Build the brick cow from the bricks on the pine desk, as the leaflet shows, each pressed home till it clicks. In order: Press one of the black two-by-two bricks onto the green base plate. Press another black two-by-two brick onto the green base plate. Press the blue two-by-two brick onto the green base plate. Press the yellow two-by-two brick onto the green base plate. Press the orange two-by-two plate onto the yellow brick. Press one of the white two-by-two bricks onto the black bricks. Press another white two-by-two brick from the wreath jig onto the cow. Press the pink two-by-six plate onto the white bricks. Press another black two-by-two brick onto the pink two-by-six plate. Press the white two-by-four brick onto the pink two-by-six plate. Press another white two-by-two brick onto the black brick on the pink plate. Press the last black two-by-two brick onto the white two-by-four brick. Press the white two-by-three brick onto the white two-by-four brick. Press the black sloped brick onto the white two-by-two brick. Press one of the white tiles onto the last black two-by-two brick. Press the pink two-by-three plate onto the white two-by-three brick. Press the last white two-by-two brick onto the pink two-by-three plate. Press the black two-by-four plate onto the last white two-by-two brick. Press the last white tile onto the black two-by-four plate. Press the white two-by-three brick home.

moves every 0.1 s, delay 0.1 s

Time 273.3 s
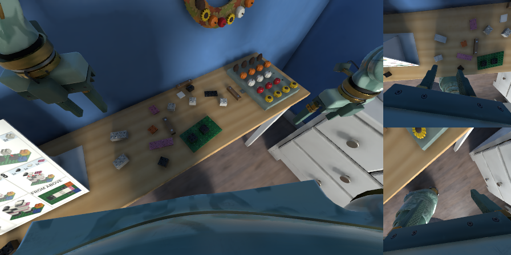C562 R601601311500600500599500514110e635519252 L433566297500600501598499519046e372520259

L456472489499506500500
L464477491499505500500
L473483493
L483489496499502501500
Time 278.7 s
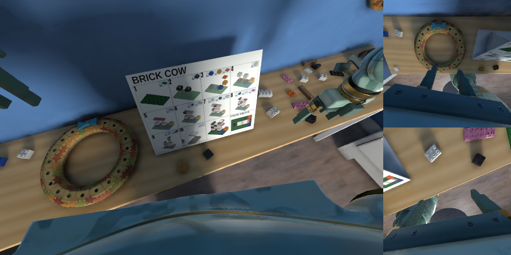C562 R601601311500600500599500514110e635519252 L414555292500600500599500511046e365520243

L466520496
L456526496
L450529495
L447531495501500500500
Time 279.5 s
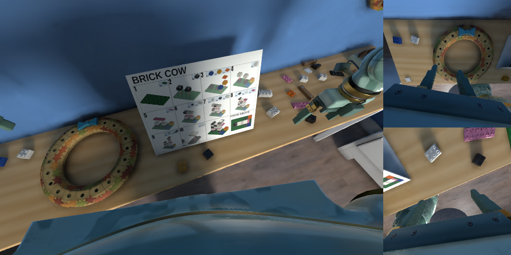C562 R601601311500600500599500514110e635519252 L375579288501600499599499511046e362533217

L446531495501500501500
L446532495
L447532495
L447531496
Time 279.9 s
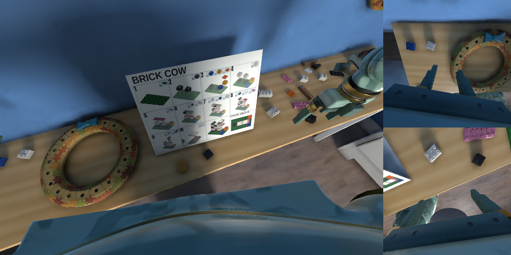C562 R601601311500600500599500514110e635519252 L352593285501600499599499511046e362534215

L447531496
L448532496501500502500
L451532496
L459529497
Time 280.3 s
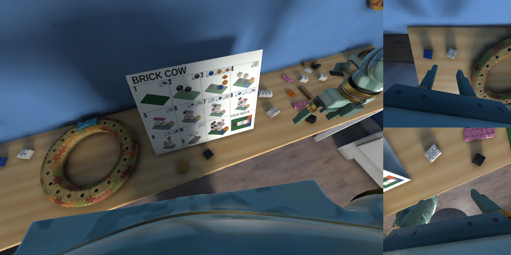C562 R601601311500600500599500514110e635519252 L329607282501600499599499511046e362536222

L468525499e501504525
L479521500
L487517501
L494514501
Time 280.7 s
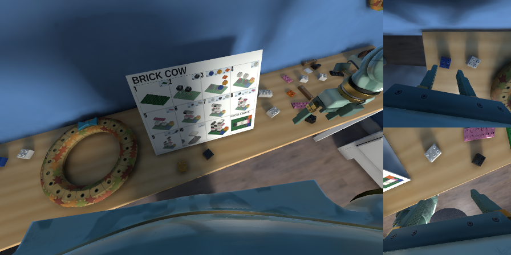C562 R601601311500600500599500514110e635519253 L317617281501600499599499511046e362538231

L499510501
L500505501
hold
hold
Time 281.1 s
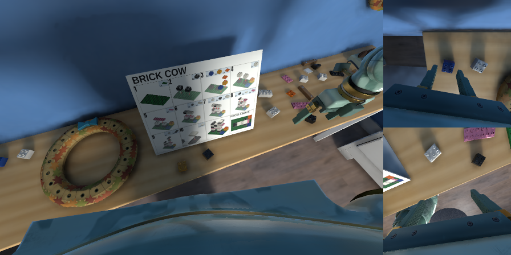C562 R601601311500600500599500514110e635519253 L316621281500600500599500511046e362539233

hold
hold
L501505498
L502511496
L502516496
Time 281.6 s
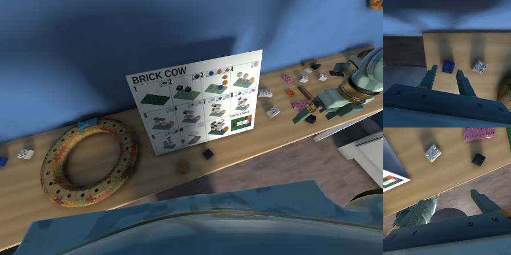C562 R601601311500600500599500514110e635519253 L316623281500600500599500511046e362540233

L502517497500499500500
L501515499
L500510500
L500505499
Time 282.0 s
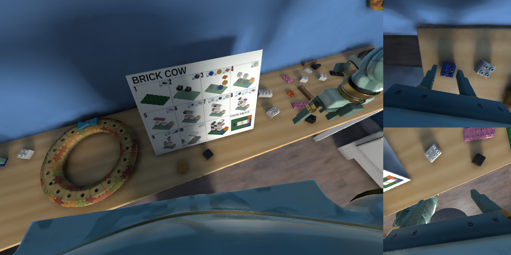C562 R601601311500600500599500514110e635519253 L317629280500600500599500511046e363542235

hold
hold
hold
L500500500500500500460
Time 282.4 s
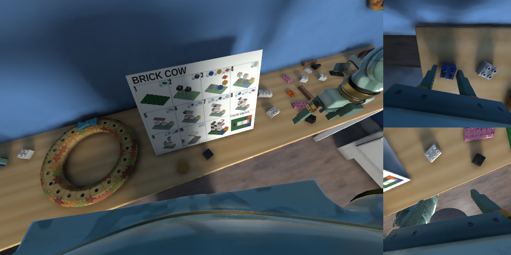C562 R601601311500600500599500514110e635519253 L317630280500600500599500512046e363543235

L500500500500500500460
L500500500500500500469
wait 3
L500493500
L501485500500501500500
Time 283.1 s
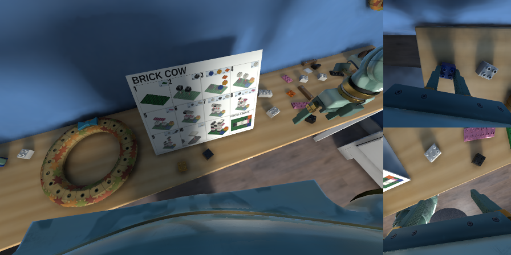C562 R601601311500600500599500514110e635519253 L317630280500600500599500512030e363542235

L504474500501504500500
L509467499500508500500
L518466500500510500500
L528470500500512500500
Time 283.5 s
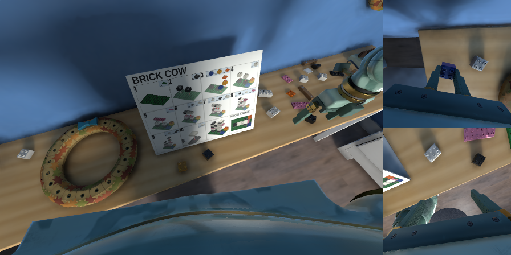C562 R601601311500600500599500514110e635519253 L320619280499600500600501503030e362537226

L537477501500514499500
L545483502500516499500
L554491502499519499500
L561496502499522499500
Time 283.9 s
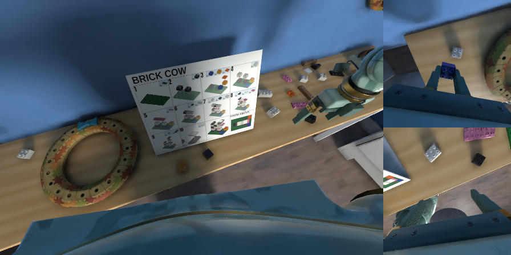C562 R601601311500600500599500514110e635519253 L334610281499600501599501485030e362535217

L564499502500525499500e502501490
L565501502500526499500e502502495
L564502501499527499500e501502502
L564501502499528499500
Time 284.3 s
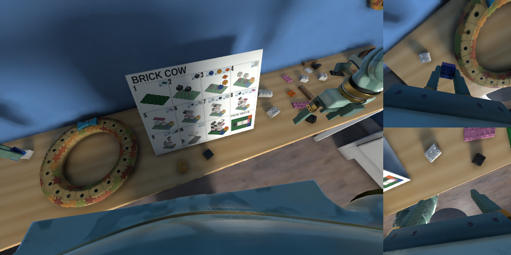C562 R601601311500600500599500514110e635518252 L363608282499600501585501447030e362535213

L565501502500529499500
L565502502500529499500
L564502502499529499500
L564502502499530499500e500501539
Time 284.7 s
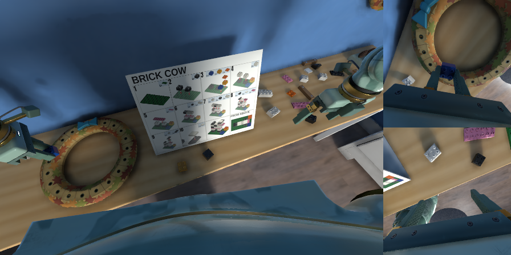C562 R601601311500600500599500514110e635518252 L390609284499600501555501417030e362536222

L564501501500531499500e503500544
L564501501500530499500e507501551
L564501501500530499500e513503558
L564501502499530499500
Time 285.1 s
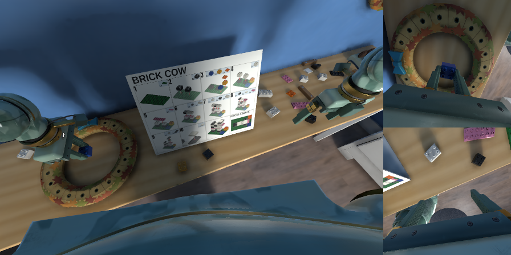C562 R601601311500600500599500514110e635519253 L418610285500600501514501401030e365537244

L563501502499529500500
L563502502500529500500
L564501501500528499500
L564501502500527499500
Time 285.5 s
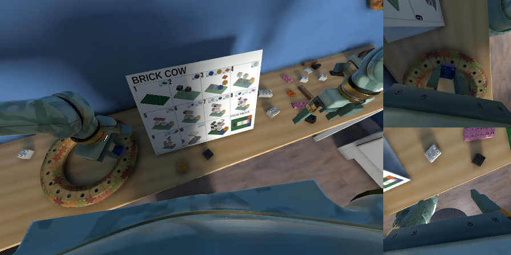C562 R601601311500600500599500514110e635519253 L445610286500600500470500405030e380539272

L564501502500527499500
L564501502499526499500
L564501502499524499500
L563502502500523499500
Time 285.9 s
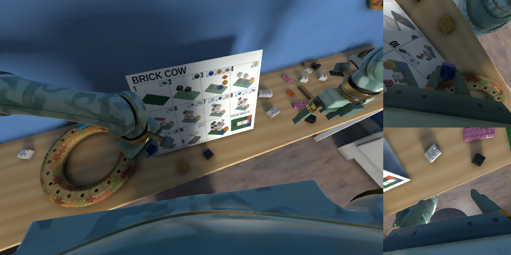C562 R601601311500600500599500514110e635519252 L472611288500600499436499423030e405541293

L562503501500521499500
L559504501500518499500
L549507501500514499500
L538509501500511499500
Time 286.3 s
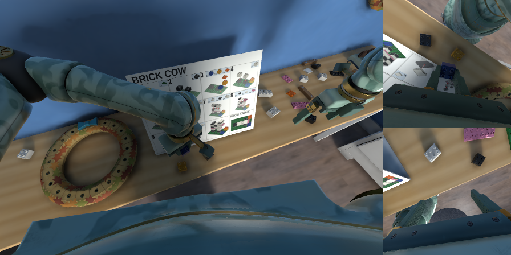C562 R601601311500600500599500514110e635519252 L497612289500600499416499445030e429545300

L524509501500507499500
L513509500500504499500
L505506500
hold
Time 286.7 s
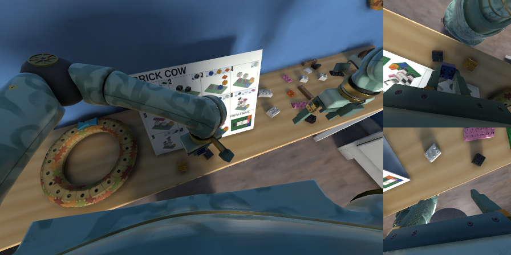C562 R601601311500600500599500514110e635519253 L506616289500600499412500453030e436548300

hold
hold
B500499500
B501496500
B502492500
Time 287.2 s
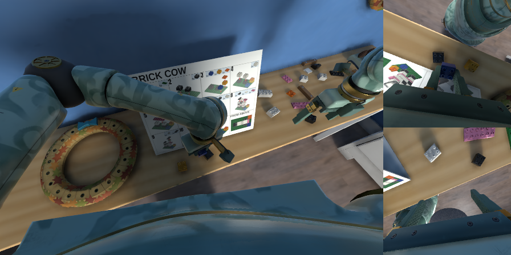C562 R601601311500600500599500514110e636519253 L506617289501600499412500453030e437548300

B502487500
B503483500
B504478500
B504474500
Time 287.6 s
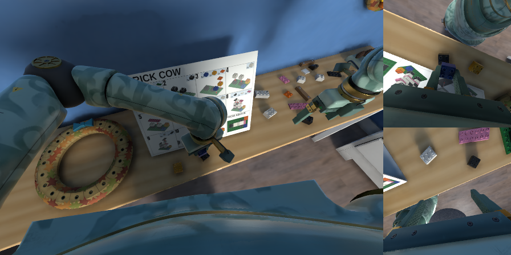C562 R601601311500600500599500514110e637519253 L506616289501600499412500453030e437548300

B505470500
B506467500
B507463500
B507459500
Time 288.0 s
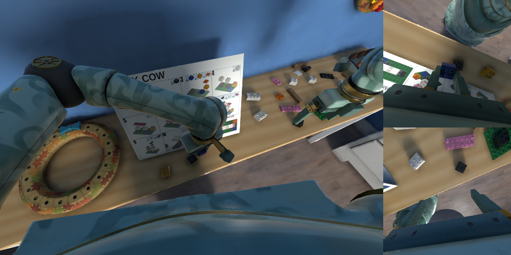C562 R601601311500600500599500514110e637519253 L506617289501600499412500453030e438548300

B507455500
B508453500
B509450500
B509447500
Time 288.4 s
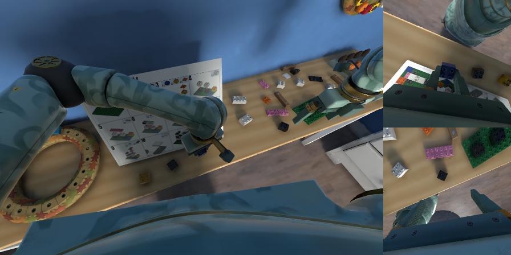C562 R601601311500600500599500514110e638519254 L506616289501600499412500453030e439548301

B510445500
B510443500
B510442500
B510440500
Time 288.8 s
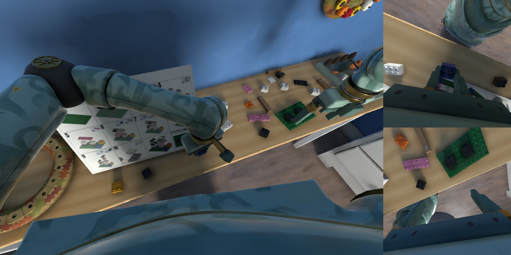C562 R601601311500600500599500514110e638519253 L506617289501600499412500453030e439548301

B511439500
B511438500
B511438500
B511437500
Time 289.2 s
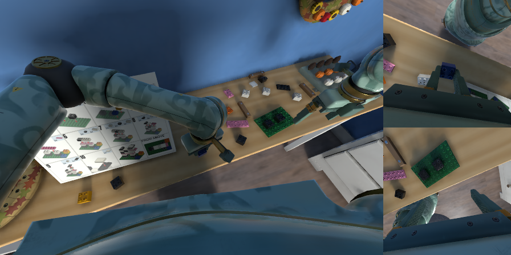C562 R601601311500600500599500514110e639519253 L506617289501600499412500453030e439548301

B511437500
B511438500
B510439500
B510440500
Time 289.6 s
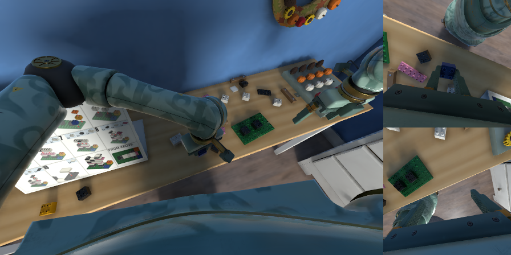C562 R601601311500600500599500514110e638519253 L506617289501600499412500453030e439548300

B510442501
B510444500
B510445500
B509447500
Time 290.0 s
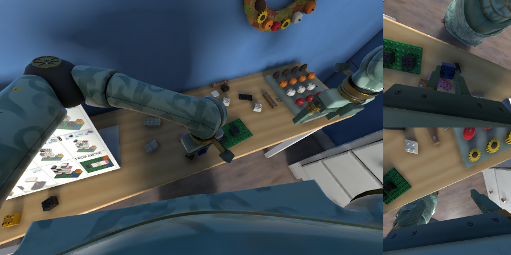C562 R601601311500600500599500514110e635519252 L506617289501600499412500453030e436548300

B509450500
B508453500
B508456500
B507460500
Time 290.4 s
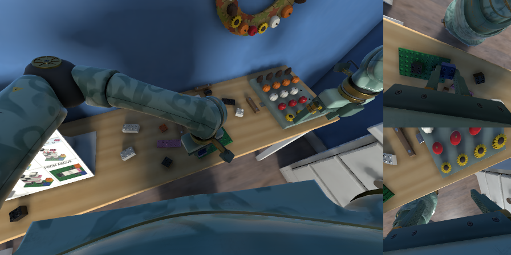C562 R601601311500600500599500514110e637519253 L506617289501600499412500453030e438548300

B506463500
B506467500
B505471500
B504475500
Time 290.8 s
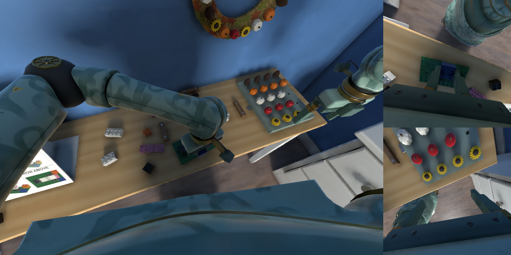C562 R601601311500600500599500514110e636519253 L506617289501600499412500453030e437548300

B504479500
B503483500
B502487500
B501492500
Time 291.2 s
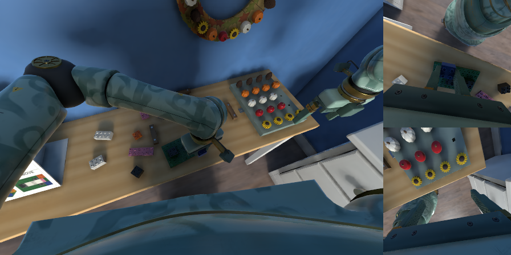C562 R601601311500600500599500514110e636519252 L506617289501600499412500453030e436548300

B501496500
hold
hold
hold
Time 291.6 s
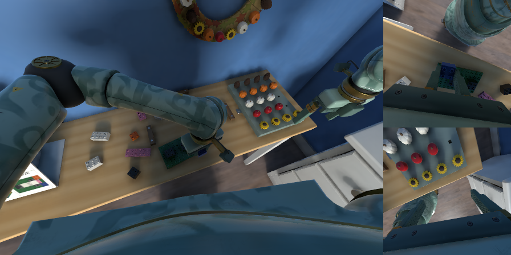C562 R601601311500600500599500514110e635519252 L506617289501600499412500453030e436548300

L499500505
L498501511
L498502514
L498504514
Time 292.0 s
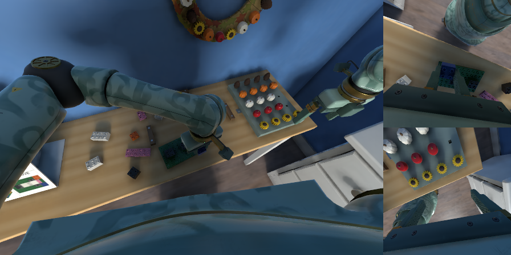C562 R601601311500600500599500514110e635519252 L506617292501600499412500453030e435549299

L498506509
L499508503
L500507501
L500505500
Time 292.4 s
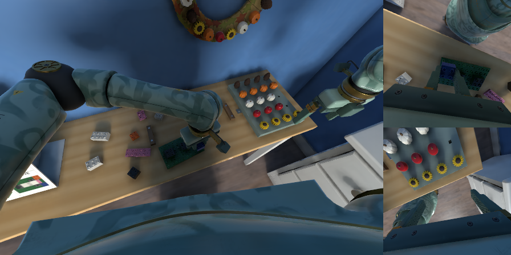C562 R601601311500600500599500514110e635519252 L505620296501600499412500453030e435551299

hold
hold
hold
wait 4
L502505501
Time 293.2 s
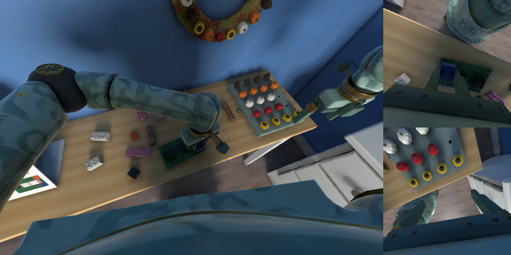C562 R601601311500600500599500514110e635519252 L505621296501600499412500453030e435551299

L503511503500501500500
L502513502
L501512500
L500509500
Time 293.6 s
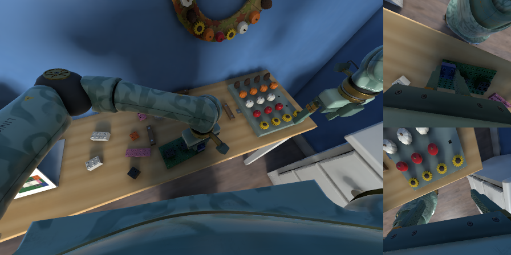C562 R601601311500600500599500514110e635519252 L506625296500600499411500454030e436555298

L500506500
L500504500
hold
hold
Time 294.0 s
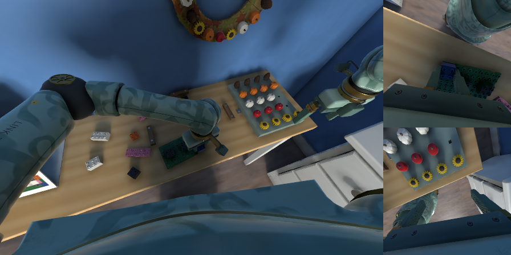C562 R601601311500600500599500514110e635519253 L506628297500600499411500454030e436556298

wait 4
L500499500
L500497500500499500500
hold
L499498499
L499500499
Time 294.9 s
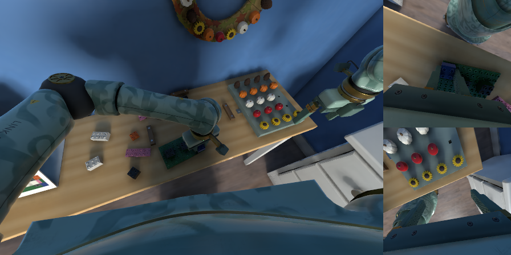C562 R601601311500600500599500514110e635519252 L506627297500600499412500453030e436556298

L499502499
L500503499
L500502500
L500501500
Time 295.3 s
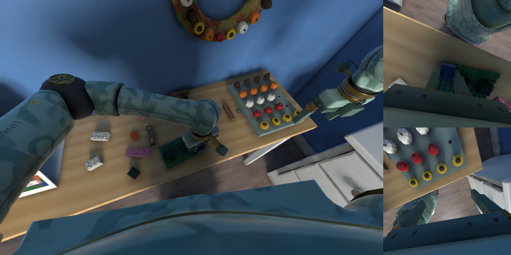C562 R601601311500600500599500514110e635519252 L506628296500600499412500453030e436556298

hold
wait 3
L500504500
L500508500
L500510500
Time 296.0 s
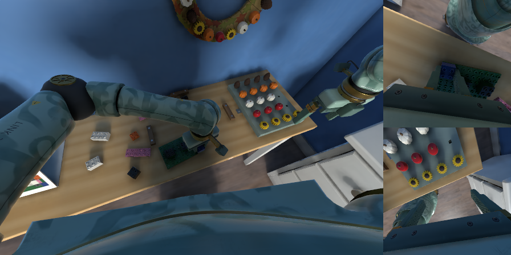C562 R601601311500600500599500514110e635519253 L506629297500600499412500453031e436557298

L500510500
hold
hold
L500506500
L500502500
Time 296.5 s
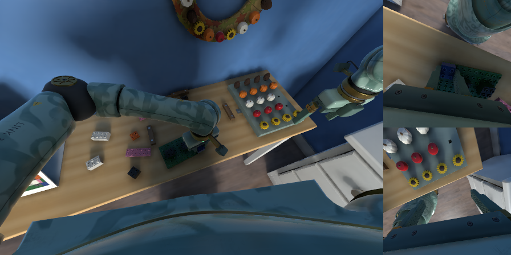C562 R601601311500600500599500514110e635519253 L506629297500600499412500453030e436557298

hold
hold
hold
hold
L500501500500500500511
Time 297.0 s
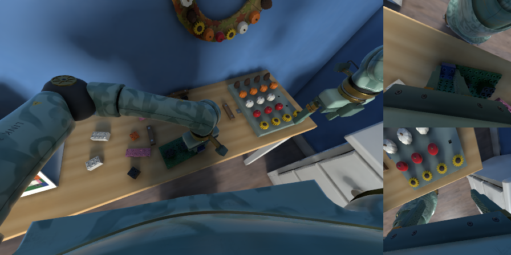C562 R601601311500600500599500514110e635519253 L506629297500600499412500453030e436557298

hold
hold
L500500499
L500499499
L500494499
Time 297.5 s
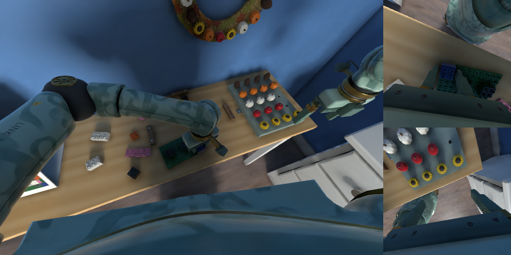C562 R601601311500600500599500514110e635519252 L506629297500600499412500453041e436557297

L498487500500499500505
L492483500501496500500
L483481499500491500500
L468480500500483500500
